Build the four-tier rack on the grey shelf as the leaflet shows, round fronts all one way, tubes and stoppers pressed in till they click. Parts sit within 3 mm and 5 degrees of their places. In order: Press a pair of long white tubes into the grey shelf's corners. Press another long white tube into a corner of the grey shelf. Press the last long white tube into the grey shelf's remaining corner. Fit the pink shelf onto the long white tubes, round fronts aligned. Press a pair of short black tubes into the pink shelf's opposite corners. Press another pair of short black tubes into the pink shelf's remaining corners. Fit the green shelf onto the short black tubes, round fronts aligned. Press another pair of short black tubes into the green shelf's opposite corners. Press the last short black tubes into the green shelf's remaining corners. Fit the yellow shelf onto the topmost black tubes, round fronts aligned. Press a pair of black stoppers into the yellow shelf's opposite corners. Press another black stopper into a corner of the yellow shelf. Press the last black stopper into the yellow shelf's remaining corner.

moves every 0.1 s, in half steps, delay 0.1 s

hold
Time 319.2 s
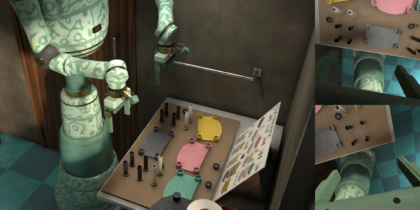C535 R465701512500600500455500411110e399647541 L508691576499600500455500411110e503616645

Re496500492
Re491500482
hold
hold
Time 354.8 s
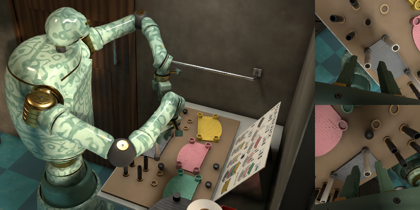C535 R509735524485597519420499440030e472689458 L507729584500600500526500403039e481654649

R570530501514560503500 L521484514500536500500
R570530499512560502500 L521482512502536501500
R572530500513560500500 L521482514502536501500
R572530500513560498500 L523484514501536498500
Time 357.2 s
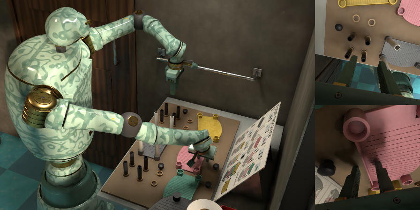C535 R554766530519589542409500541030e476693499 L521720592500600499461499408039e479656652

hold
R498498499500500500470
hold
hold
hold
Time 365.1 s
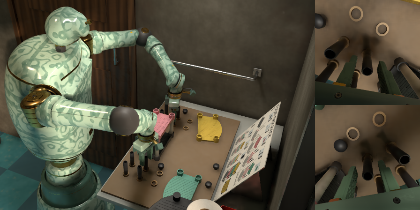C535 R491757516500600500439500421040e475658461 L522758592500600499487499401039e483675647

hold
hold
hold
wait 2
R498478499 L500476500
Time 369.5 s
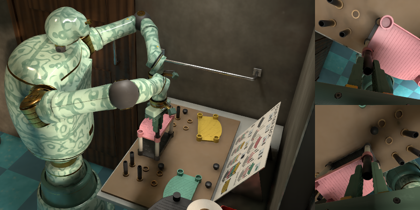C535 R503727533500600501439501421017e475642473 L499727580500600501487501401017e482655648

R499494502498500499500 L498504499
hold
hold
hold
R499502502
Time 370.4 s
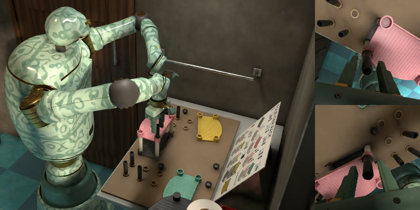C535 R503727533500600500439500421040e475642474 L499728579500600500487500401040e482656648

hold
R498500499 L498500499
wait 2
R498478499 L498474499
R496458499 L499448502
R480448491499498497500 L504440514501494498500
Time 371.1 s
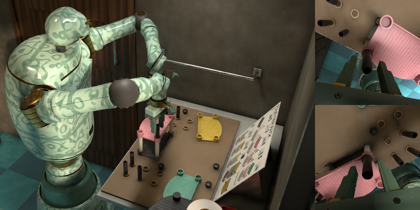C535 R503725533500600500439500421040e474641474 L499726579500600500487500401040e482654648

R461450484497494497500 L509448529500486500500
R444478478494488494500 L515468543500476500500
R435514473493482489500 L520492552500468500500
R440544473491482488500 L520518547500466500500
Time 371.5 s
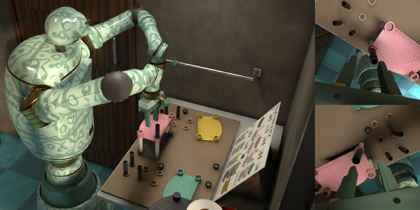C535 R495717530504600498443500418040e470632470 L501715585501600500497500400040e477648653

R449562476493484489500 L516538539500468500500
R457572483495484490500 L512566532500470500500
R461574484495486490500 L510590527500472500500
R465572486494488492500e523538514 L507600522500474500500
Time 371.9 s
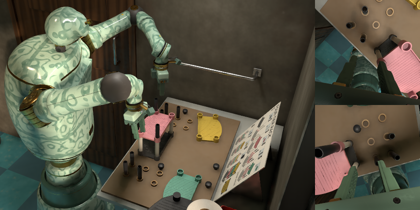C535 R484729525513599494454501411040e470634469 L505724594500600500522500402040e474653658

R468568489496488492500 L507598517501478498500
R477556492 L504580508501486498500
R487540495 L501556503
R492520497 L499530502
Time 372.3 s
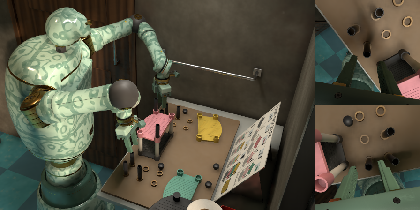C535 R477744522519598492461500408040e475643473 L507744598500600500537500407040e476664658

hold
hold
hold
R501512504 L500510500
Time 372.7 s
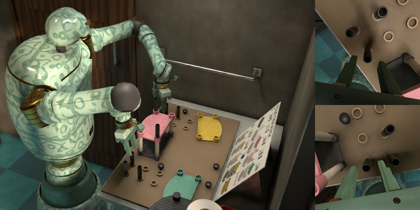C535 R476747522519598492461500408040e476645473 L506748598500600500538500407040e476666658

R502526507 L501524503
R500534506 L501534503e504512495
R499534504e510544497 L500534500e508510490
R500528500501498498500e507546487 L498528499e504514495
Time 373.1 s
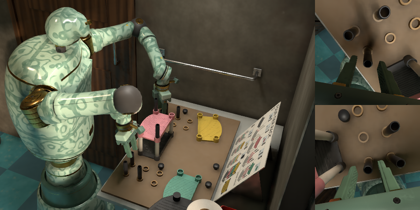C535 R476752523519598492461500408040e477650475 L507753599500600500538500407040e477668657

R498520499e504534489 L498520499e500514500
R498510499e502518494 Le501504498
R500502500e500508500
hold
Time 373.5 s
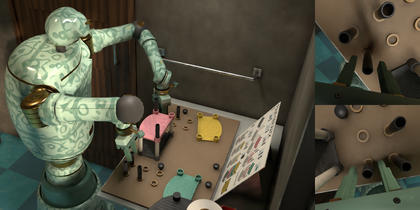C535 R476757523519598492462500408040e478657473 L507758598500600500538500407040e477670656

R500498500500500500460 L500500500500500500460
hold
hold
hold
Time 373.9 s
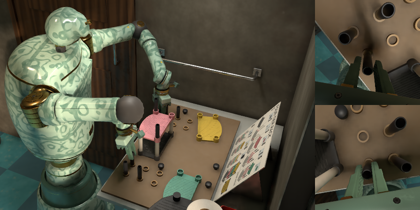C535 R477757523519598492462500408017e478657473 L507758598500600500538500407017e477670656

hold
hold
R498478499 L498474499
R499456502 L499448497
R501436504 L501426490
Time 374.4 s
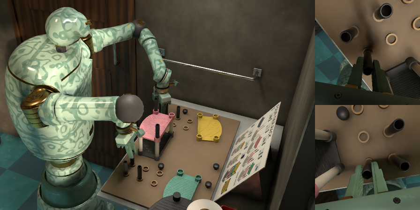C535 R477753523520598492462500408017e478655473 L507754598501600500538500407017e477669657

R505422510 L507414481
R509416518 L514410467
R512416525 L516412455
R515418529 L518414447
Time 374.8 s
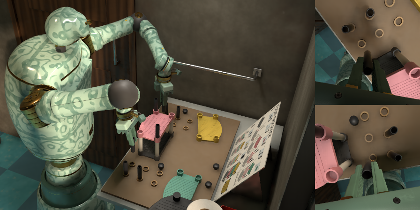C535 R478736526520598492462500408017e474642472 L509735593501600500537500407017e477660656

R518420534 L522420442
R523432544e488468523 L526440431
R525452551e498486537 L528464425
R521482543 L525490441
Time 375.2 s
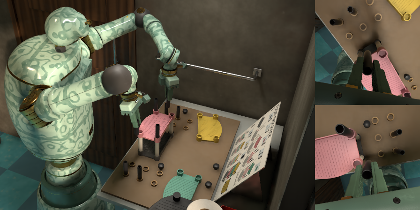C535 R482720535519598492462500408017e470631476 L514720579500600501538501407017e483650644

R515504531500500500500 L516508461
R507508515 L507510481
R501504504
L498498499
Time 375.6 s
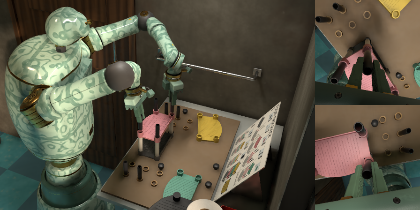C535 R485720541519598492462500408017e471631482 L518721572500600500538500407017e487650635

hold
L498500499
R497508501 L497510501
R497516503 L497516501
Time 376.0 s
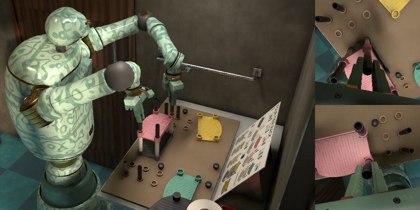C535 R485720541519598492462500408017e471632482 L518721571500600500537500407017e487650635

R497520501 L499518502
R500518500 L500520500
R500516500 L500518500
R498516499 L500516500
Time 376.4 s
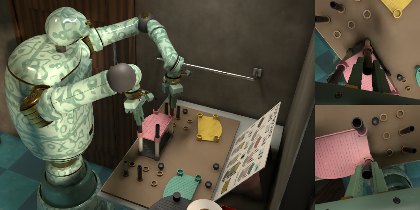C535 R485725541519598492462500408017e473634483 L518726572500600500537500407017e487652635

R497516501 L497516501
R499516502 L498516499
R500520500 L498518499
R500522500 L500522500
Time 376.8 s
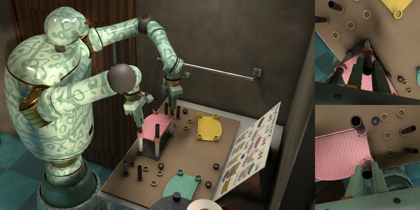C535 R485727541520598492462500408017e473635484 L518728572501600500537500407017e488654635

R500524500
R500522500
R500516500 L499512502
R500508500 L497504501
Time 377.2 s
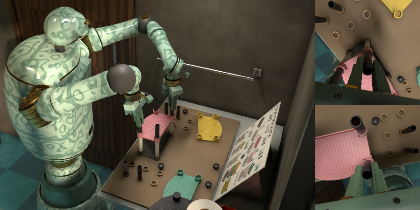C535 R485727541520598492461500408017e473635484 L518728572501600500537500407017e488654635

R500504500 L498498499
R500502500 L498492499
L498490499
L498492499
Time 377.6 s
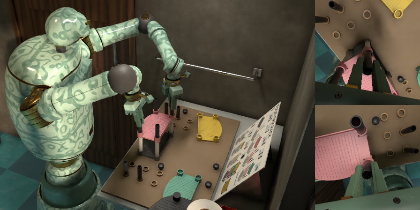C535 R485726541520598492462501408017e473635484 L518727572501600501538500407017e488653635

hold
hold
R498498499 L498500499
R498494499 L498504499
L498504499
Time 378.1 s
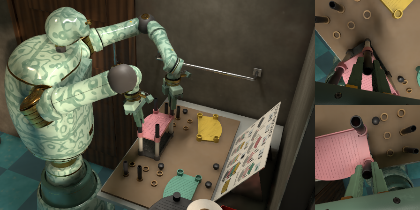C535 R485726541520598492462500408017e473635484 L518727572500600500538500407017e488653635

R499496502
hold
hold
R500502500
R500506500500500500523 L498500499501498498523
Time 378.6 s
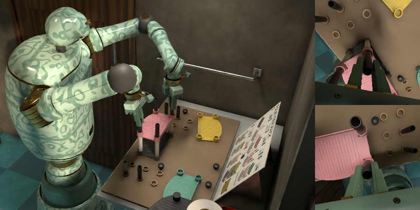C535 R485726541519598492461500408017e473635484 L518728572500600500537500407017e488654635

L498500499
R499502502500500500500 L498500499500500500500
L499500502
R498500499
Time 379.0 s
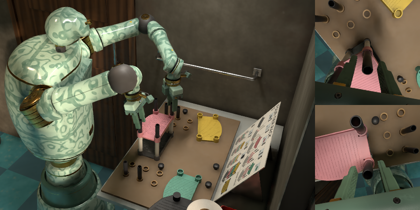C535 R485727541519598492461500408040e473635484 L517728572500600500538500407040e488654635

hold
hold
hold
R500474500 L498482499
R504450495500498500490 L500462500
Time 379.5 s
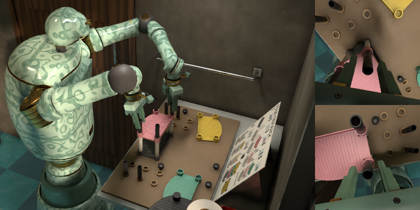C535 R485727541519598492461500408040e473635484 L518728572500600500538500407040e488654635

R522446474500492500500 L500448506500502500500
R544456452501482503500 L500446513500504500500
R560474436502464507500e495532405 L502454518500512500500
R567496430501448509500e500562398 L505466521502522501500
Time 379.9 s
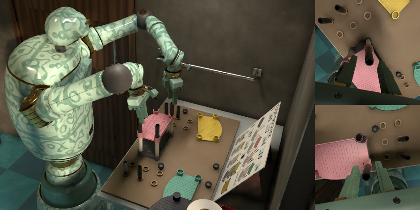C535 R490716536519598494468501405030e470631474 L518718573500600500537500407040e486648637

R566514428499442508500e499572413 L506474525502526501500
R563528429499440508500e497572429 L505476527500528500500
R559542434499440508500e496572446 L503478527500528500500
R558552436498442506500 L503482527502528501500
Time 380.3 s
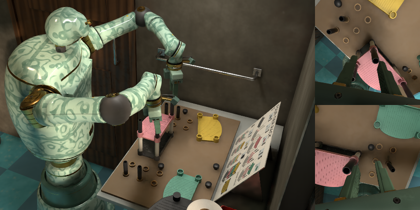C535 R503717522515599501504500400030e470646455 L519712578500600500521500402040e483647641

R556556437498444506500 L505484527502528501500
R553560438495444507500 L505484527500526500500
R555560439496442505500 L505482527500526500500
R555558441496442505500 L503482527502528501500
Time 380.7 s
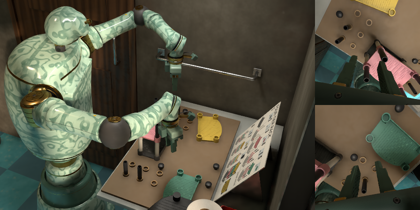C535 R518731505507600505551501414030e469661448 L520707584500600500497500400040e481647646

R555558439494444504500 L503482527502528501500
R555560439495446502500 L505484527500526500500
R556558443495450502500 L505482527500526500500
R553556446496460501500 L505482527502526501500
